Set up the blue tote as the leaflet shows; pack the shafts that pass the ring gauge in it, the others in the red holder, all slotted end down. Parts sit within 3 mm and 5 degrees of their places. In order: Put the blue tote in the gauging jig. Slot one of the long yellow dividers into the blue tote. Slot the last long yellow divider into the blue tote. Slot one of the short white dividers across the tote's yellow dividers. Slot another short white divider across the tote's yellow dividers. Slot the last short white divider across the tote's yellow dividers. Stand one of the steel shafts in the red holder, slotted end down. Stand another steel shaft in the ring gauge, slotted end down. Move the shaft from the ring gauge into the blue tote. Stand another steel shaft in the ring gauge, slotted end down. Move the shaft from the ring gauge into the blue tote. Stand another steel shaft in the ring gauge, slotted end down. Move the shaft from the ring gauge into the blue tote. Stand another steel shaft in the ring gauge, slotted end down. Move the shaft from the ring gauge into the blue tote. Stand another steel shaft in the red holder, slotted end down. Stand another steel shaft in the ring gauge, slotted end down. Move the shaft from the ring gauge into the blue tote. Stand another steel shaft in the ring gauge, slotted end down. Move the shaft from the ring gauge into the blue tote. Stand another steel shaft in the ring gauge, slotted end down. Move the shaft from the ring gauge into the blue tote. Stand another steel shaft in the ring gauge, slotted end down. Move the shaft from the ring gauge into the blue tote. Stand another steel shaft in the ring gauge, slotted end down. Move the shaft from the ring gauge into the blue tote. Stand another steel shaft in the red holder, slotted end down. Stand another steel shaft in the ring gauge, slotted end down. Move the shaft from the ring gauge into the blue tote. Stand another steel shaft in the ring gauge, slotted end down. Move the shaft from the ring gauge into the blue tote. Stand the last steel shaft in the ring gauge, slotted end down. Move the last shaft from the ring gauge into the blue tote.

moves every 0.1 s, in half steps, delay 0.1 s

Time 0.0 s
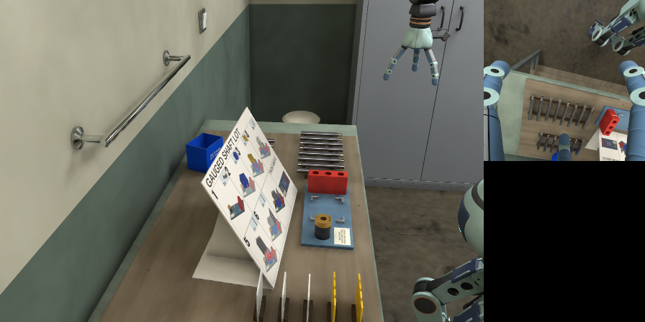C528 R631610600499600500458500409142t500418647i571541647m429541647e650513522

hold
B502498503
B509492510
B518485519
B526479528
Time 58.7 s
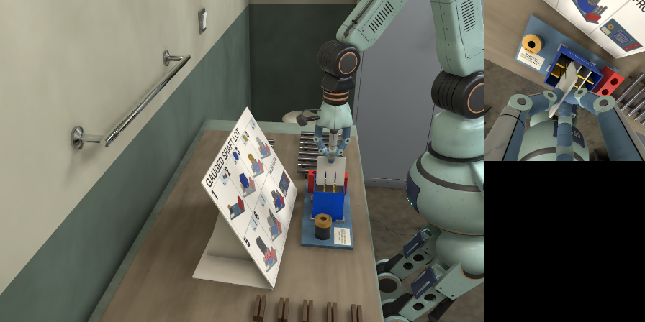C528 R553633509500600500516500599000t500490646i506504645m495504646e614513534

R501528501499500501500
R500534500
R500538500
R500540500
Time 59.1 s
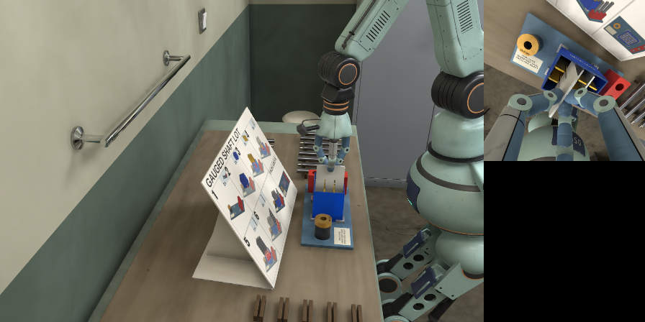C528 R553640509499600499516501599000t500490646i506504645m495504646e611515532

R500542500
R500542500
R500538500
R500530500
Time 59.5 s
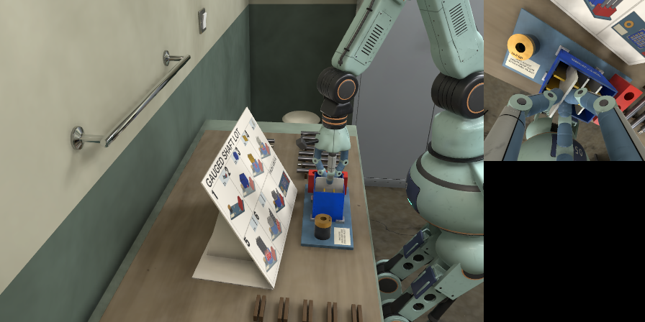C528 R553650509499600499516501599000t500490646i506504645m495504646e604518530

R503520500
hold
R500502500
R500500500
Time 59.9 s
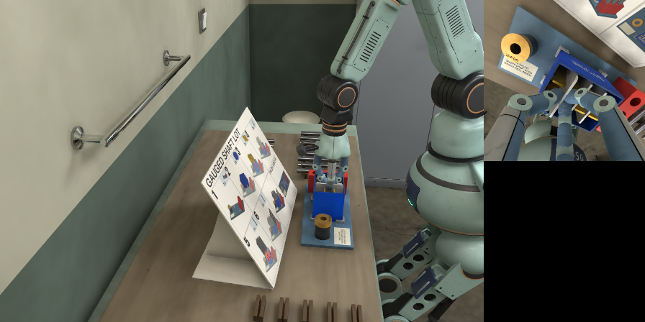C528 R553653509499600499516501599000t500490646i506504645m495504646e601520529

hold
Rt500496499i504502501m497502500
Rt500495499i505502501
Rt500495499i505502501m496502500
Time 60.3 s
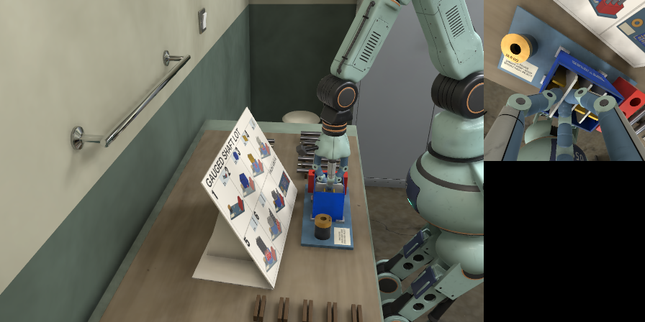C528 R553653509499600499516501599003t500488646i507505646m494505646e601520529

Rt500494500m497502500
Rt500498501i505502502
Rt500500501i507503502
Ri508503503m498501501
Ri508504503m497501501
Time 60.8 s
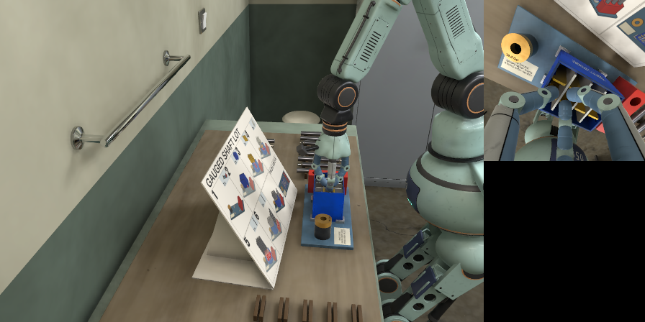C528 R553653509499600499516501599011t500484646i511506646m491507645e601520529

Rt500501500m496500502
Ri507503503
Rm496500502
Ri506502503m496500502
Ri505501502m495501502
R500500500i504501502
R500486500i503501502m496501501
R500470500i501500501m498501500
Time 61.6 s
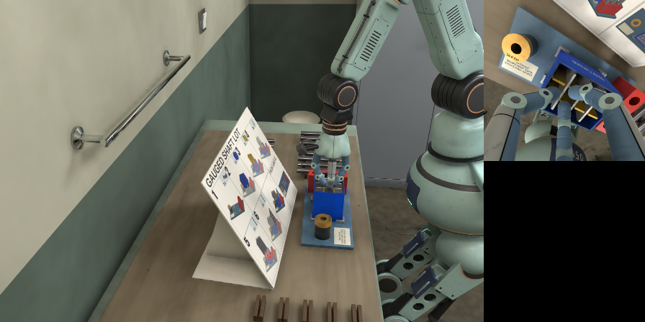C528 R553652509499600499516501599014t500485646i514507648m487507647e601519529

R500460500t500499500i498499499m502500499
R500464500i497499498
R500478500t500498501
Ri498500499
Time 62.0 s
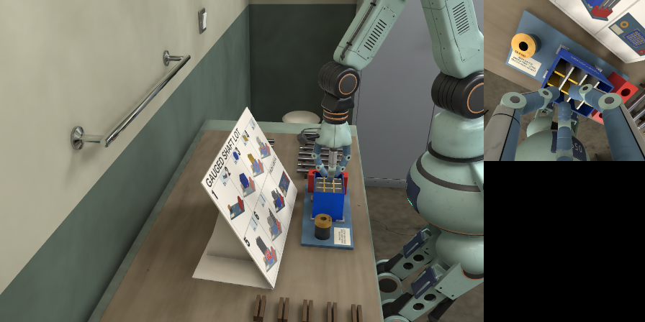C528 R553645509499600499516501599014t500484646i513507647m488507647e607517531

Rt500499500i499500500
hold
B499500501
B495496509
R500500500 B487488523
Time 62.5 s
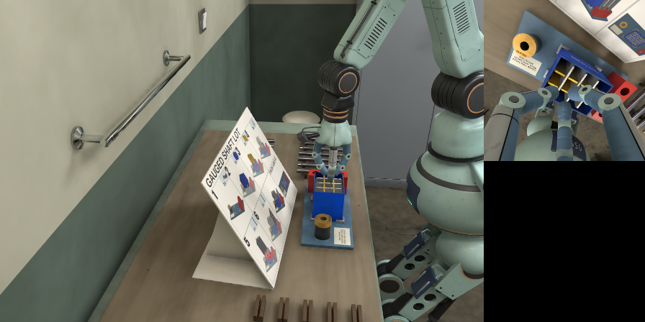C528 R554645509499600499515501599014t500483646i512507647m488507646e607516531

B479480538
B471473551
B467469560
B466467563
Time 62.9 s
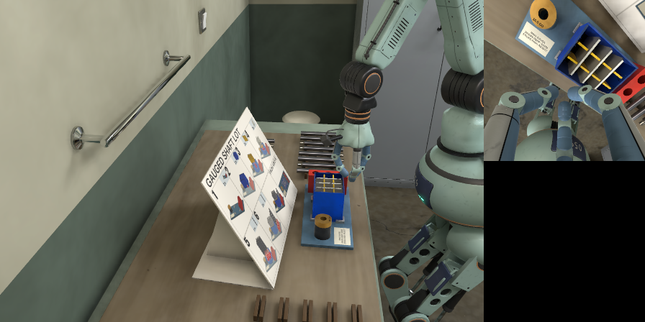C528 R569645506499600499503501600014t500483646i512507647m488507646e618516534

B468468561
B471471555
B476477545
B483485530
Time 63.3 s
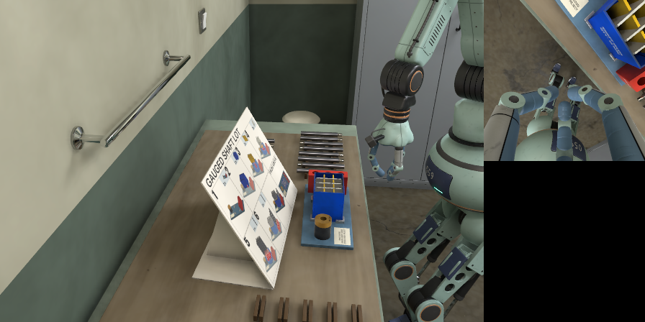C528 R592644507499600499485501599014t500483646i512507647m488507646e635516543

B492493514
hold
hold
hold
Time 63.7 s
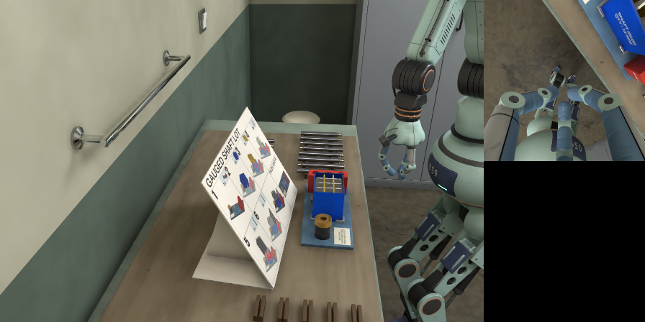C528 R596644507499600499481501598014t500483646i512507647m488507646e640516546

hold
hold
hold
hold
R493500527500502500500t500492500i510506500m490505500
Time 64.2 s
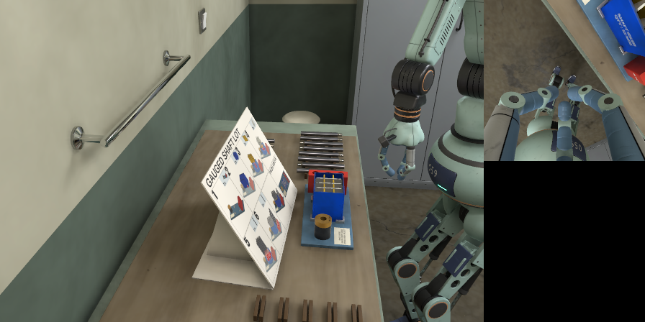C528 R596644507499600499481501598014t500483646i512507647m488507646e639516546

R485502558500504500500
R476502589500508500500
R472504610500510500500
R469506622500510500500
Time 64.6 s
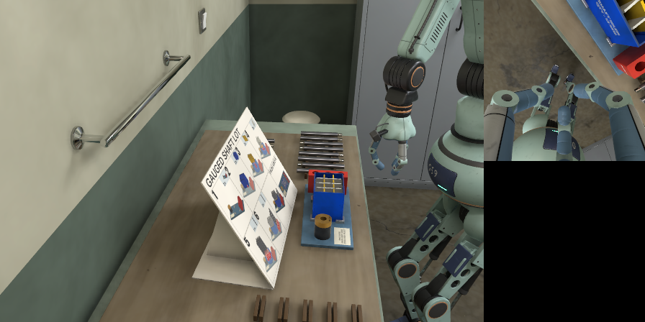C528 R593645518500600498485501599031t500476646i520512647m480511646e640515550

R469506625503510500500
R468506626503510500500
R469508625503510500500
R469510627503510500500
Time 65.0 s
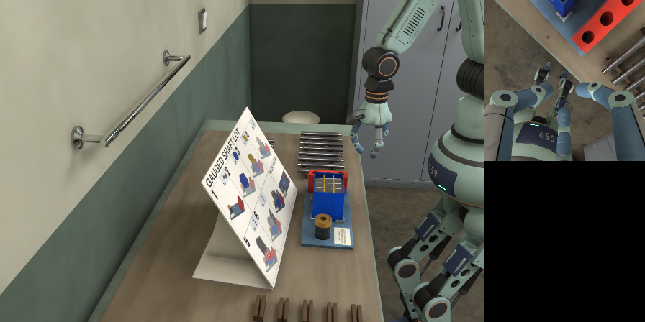C528 R586646545500600498492502600034t500475646i522513647m478512647e639515558

R469510627503508500500
R469512627503510500500
R469512627504510501500
R471512626504508501500
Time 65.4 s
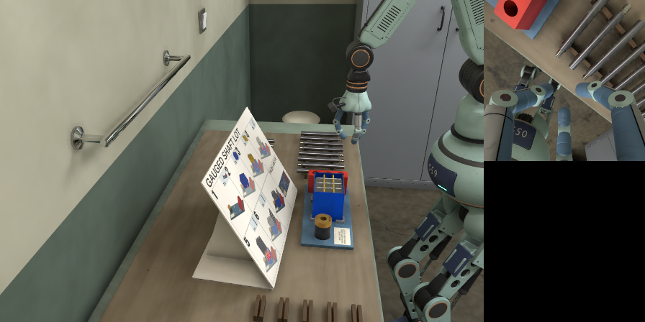C528 R580648572500600498500502600034t500475646i522513647m478512647e633517565

R472512627503510500500
R472512627503510500500
R472512627503510500500
R475514627503510500500
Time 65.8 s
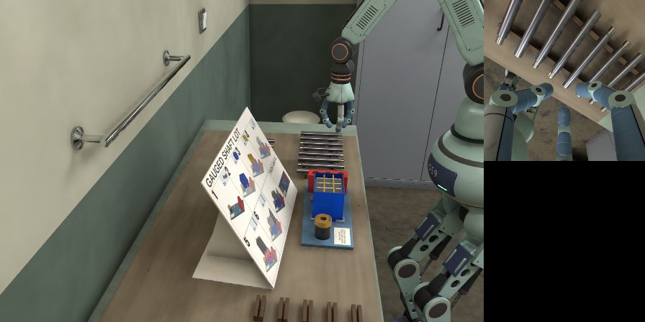C528 R573651600500600498507502600034t500475646i522513647m478512647e625522576

R476520626503510500500
R478532613503508500500
R482544595503506500500
R487552561503504500500
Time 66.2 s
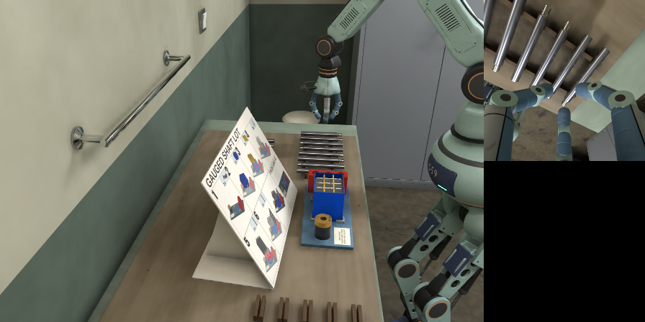C528 R569655626500600499514501599034t500475646i522513647m478512647e617530590

R493552527503502500500
R499532507
hold
hold
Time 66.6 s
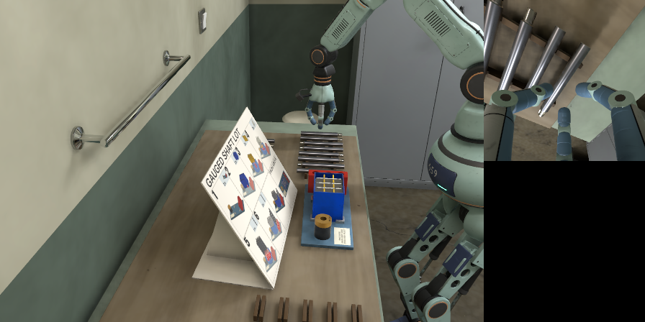C528 R567665635501600499516500599034t500475646i522513647m478512647e612538597

hold
R500518500
R500536500500502500500
R500544500
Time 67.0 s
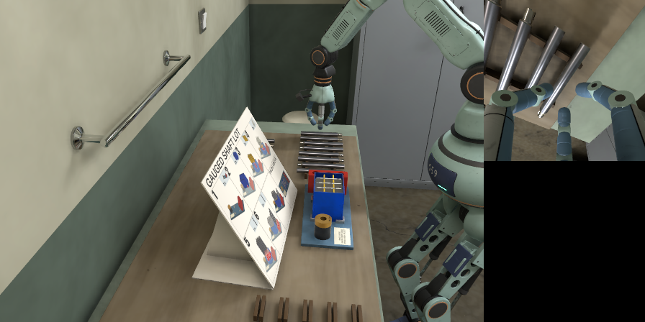C528 R567666635500600500516500599034t500475646i522513647m478512647e611538597

R500538500
R500522500
hold
hold
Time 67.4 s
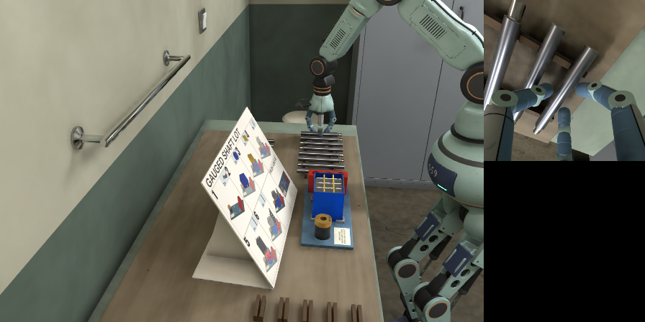C528 R567674635500600500517500599034t500475646i522513647m478512647e608543600

hold
Rt500504500i496497500m504498500
R499500501
Rt500504500i495498500m504498500
Rt500499500i495498500m504498500
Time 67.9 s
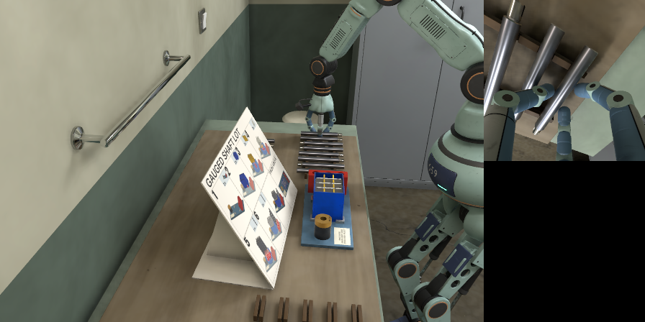C528 R567674635500600500517500599029t500478646i520511647m481511647e608543600

Rt500499500i495497500m504498500
Ri495497500m504497500
Ri495497500m504497500
Ri495497500m505497500
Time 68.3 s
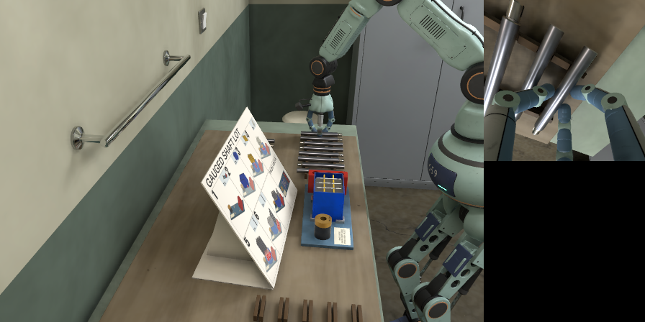C528 R567674635500600500517500599022t500477647i515509647m485509647e608543600

Ri495496499m501500500
Ri494496499
Ri494496499
Rt500504498i494496496m506496497
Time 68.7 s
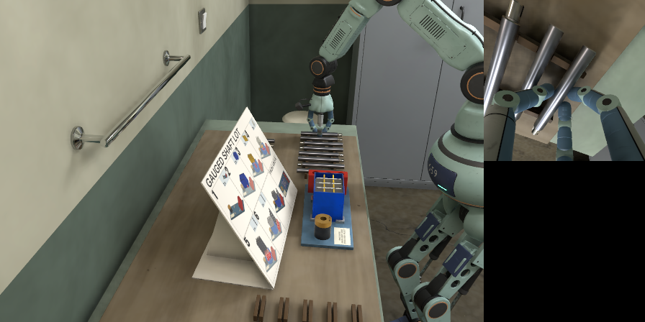C528 R567674635500600500517500599018t500476647i510507647m487508647e608543600

Rt500514494i485489489m517489490
Rt500523489i476484480m526484481
Rt500525487i475483477m525484479
Ri476483478
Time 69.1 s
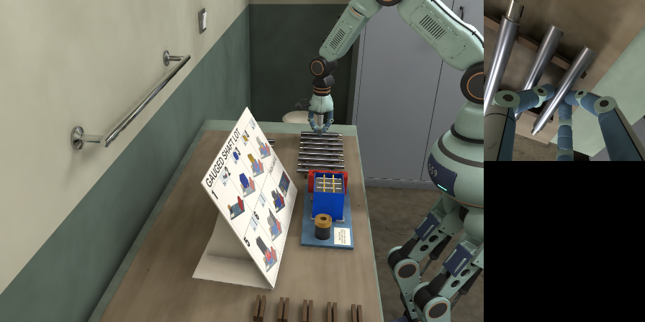C528 R567674635500600500517500599009t500478646i505505645m493505644e608543600

Rm523485481
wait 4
R499494499
R500472500
R500448497501500501500
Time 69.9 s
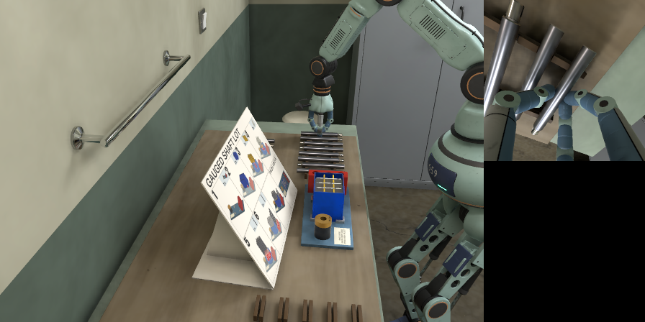C528 R567674635500600500517500599008t500478646i504505644m494505644e608543600

R497432480503500508500
R491426458506500514500
R484428428510498521500
R481434402510498527500
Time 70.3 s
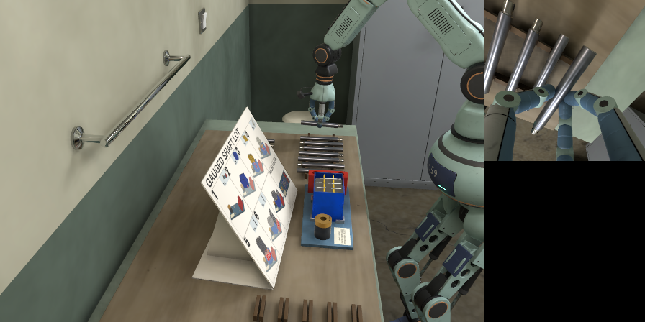C528 R566660631494600503517498599008t500478646i504505644m494505644e615533593

R480444390509498528500
R477452387507496530500
R476456386506494531500
R474458384506494534500
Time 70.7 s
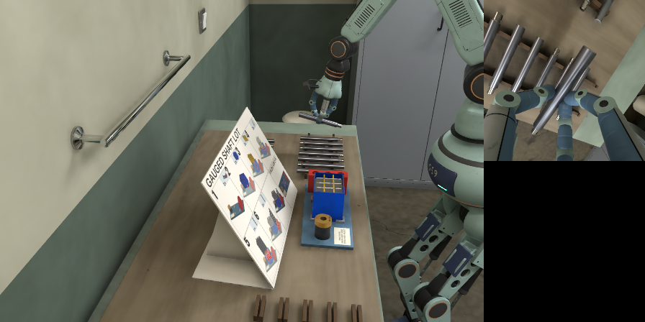C528 R561648608473596510515494599008t500478646i504505644m494505644e627521576

R473462383506494534500
R471462381503492534500
R470462377500492534500
R470464377500494534500
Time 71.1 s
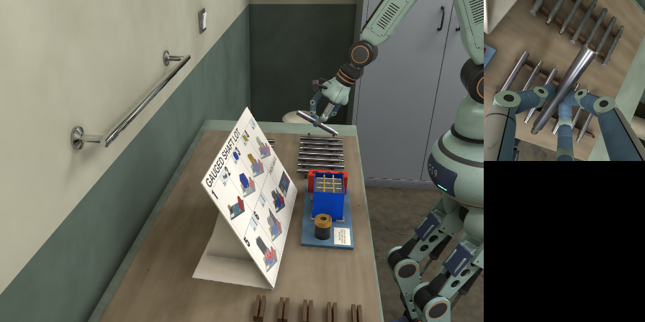C528 R554640583450586512512493599008t500478646i504505644m494505644e636516566

R471468376500494534500
R471472376497492534500i476484479
R474476378497494534500
R477480376496494535500
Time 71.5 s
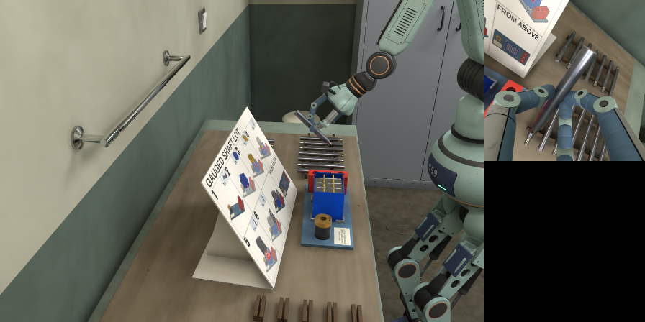C528 R548633557430570510510496599008t500478646i504505644m494505644e638515559

R481486374497496537500
R486490373499498535500
R493498371500500537500
R500504373502502541500
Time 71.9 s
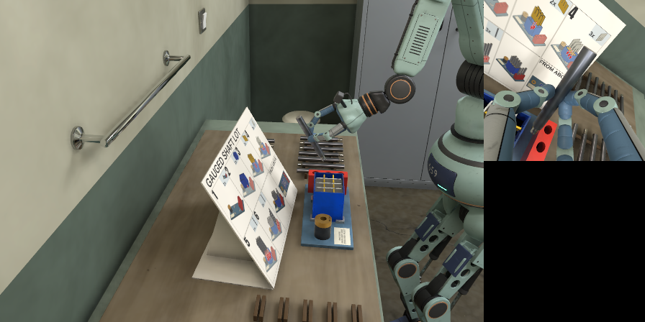C528 R544629530414550508509499600008t500478646i504505644m494505644e631520546

R507514374503504542500
R514526376503506545500
R518542385504508547500
R520554404504508541500
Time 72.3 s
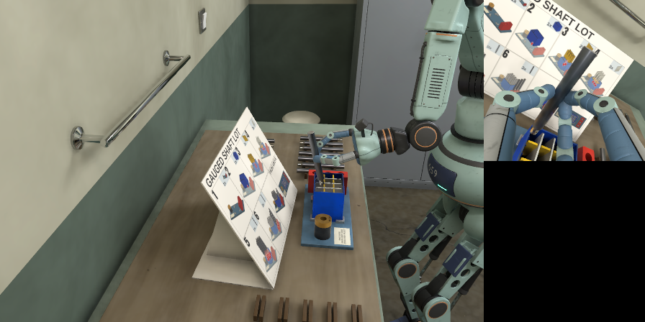C528 R545631503403521512512500599008t500478646i504505644m494505644e622536520

R515556442504504527500
R508550475503502511500
R501528496
R500510500
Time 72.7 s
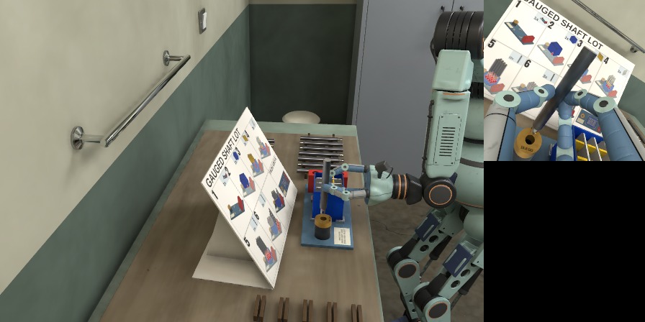C528 R548642489401500517517500599008t500478646i504505644m494505644e618558501

R500500500501498501500
hold
R500498500500500500500
R500498503
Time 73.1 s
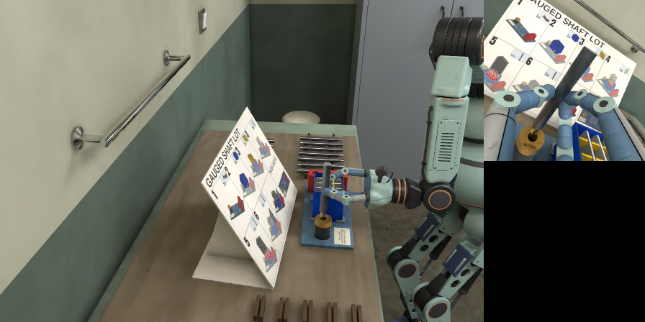C528 R548643488401500516516500599008t500478646i504505644m494505644e618560500

R500502503500500494500
R500504503500500492500
R500504503500500494500
R500504503500500497500
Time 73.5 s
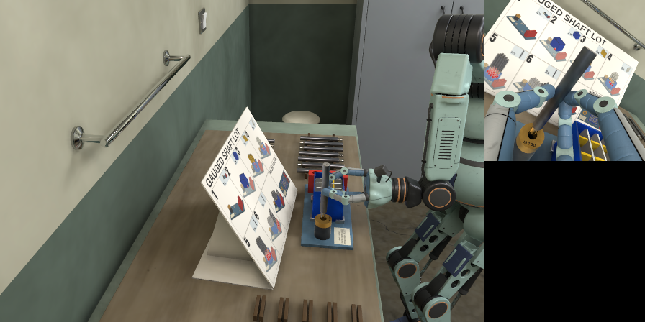C528 R548644489401503517517499599008t500478646i504505644m494505644e618558501

R500510500
R500514500
hold
R500502500
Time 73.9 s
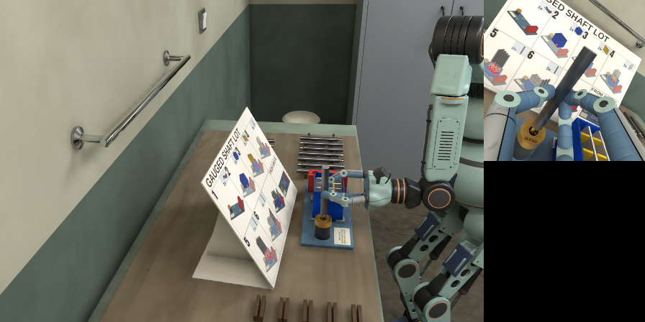C528 R548646489401504517517499599008t500478646i504505644m494505644e617559501

hold
hold
R501508499503500506500
R501514499503500511500
R501514499501500510500
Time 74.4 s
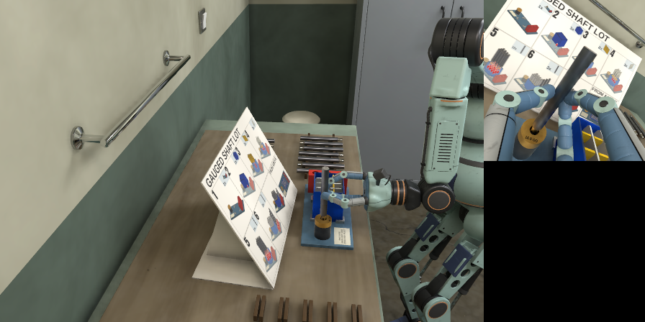C528 R548647489401503517517498599008t500478646i504505644m494505644e617561500

R503512500501500510500
R507510501501500510500
R510508499503500511500
R510506499503500511500
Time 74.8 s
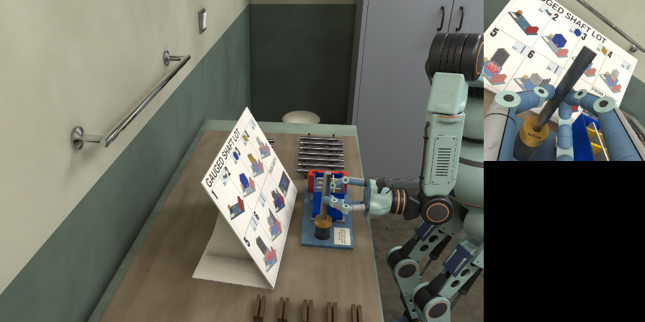C528 R549650489402495517517499599008t500478646i504505644m494505644e616568497

R510508499501500510500
R507508499501500507500
R504508499
R501506499501500496500
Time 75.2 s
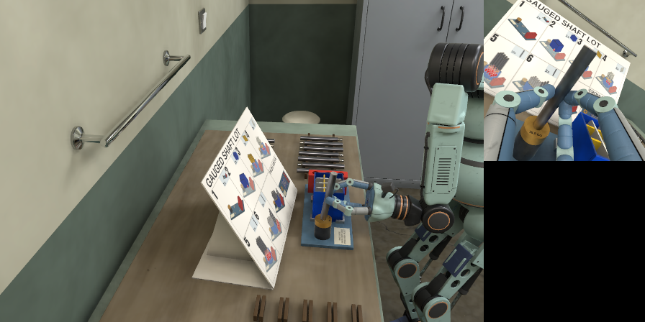C528 R551650489402487517517499599007t500478646i504505645m494505643e615573495

R499506501500500489500
R493504501499500484500
R490502501497500480500
R489504503499500482500
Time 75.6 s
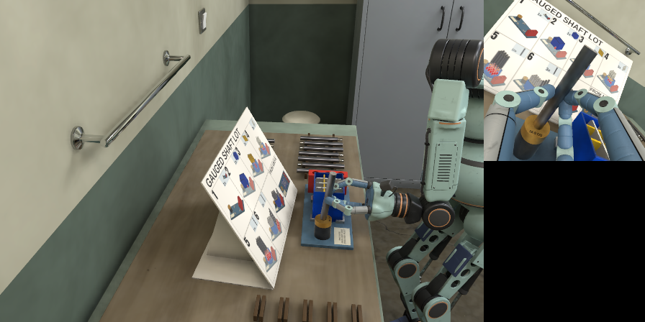C528 R550650489402492517517499599007t500478646i505505645m495505643e616570496

R492504503499500484500
hold
R499506501500500494500
R500506500
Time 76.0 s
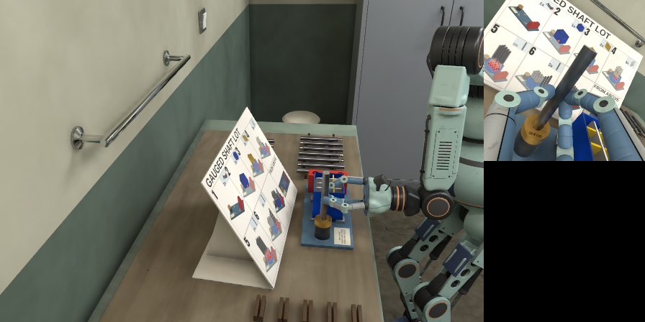C528 R548650489401502517517499599007t500478646i505505645m495505643e616564498

hold
R500502500
R499480501
R497456503501498499500
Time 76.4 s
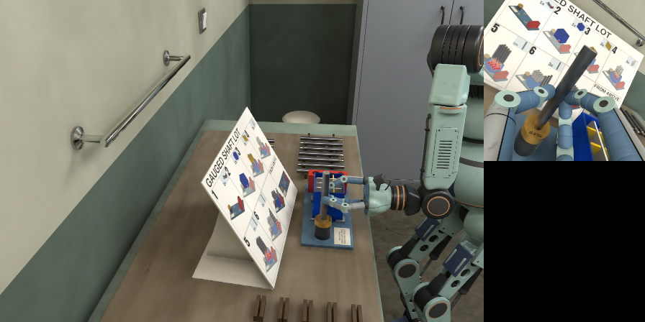C528 R548650489401503517517499599007t500478646i504505644m494505643e617563499

R496432510501488501500
R493424521503474503500
R489440537504462501500
R485462547504456501500
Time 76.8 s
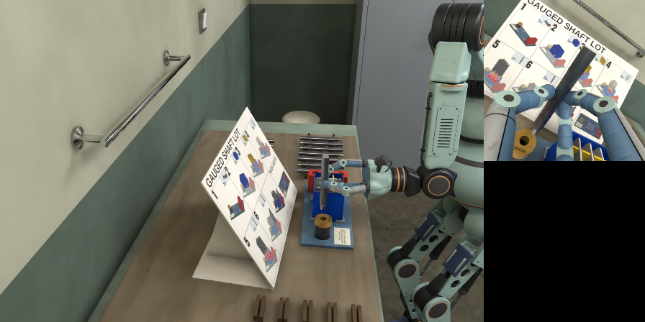C528 R547637491400502507507498600007t500478646i504505644m494505644e618551507

R485476550501454499500
R486484551497456497500
R489488554494460497500
R490490558493460496500
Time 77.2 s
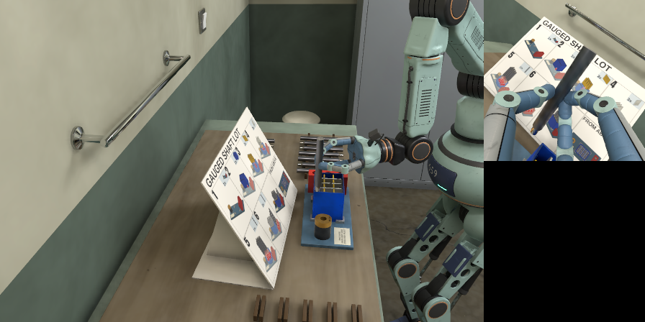C528 R544631500403503475475496597007t500478646i504505644m494505644e611542526

R494492562492462497500
R496494566492464497500
R500498571492464497500
R504500575490464499500
